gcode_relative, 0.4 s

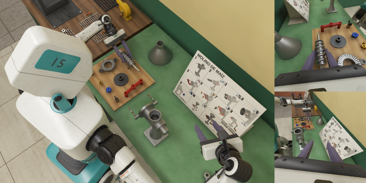R 342 -467 1156, 49 59 -64, 77 -64 0, 60. L 564 159 854, -17 -68 -71, -97 25 0, 43. Base. Camera -42 -536 2096, 33 36 -88, 62 -78 -9

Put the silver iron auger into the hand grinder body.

T2 G91 G1 X-24.4 Y-21.3 Z66.7 A0.0 B0.0 C0.0 S33.3
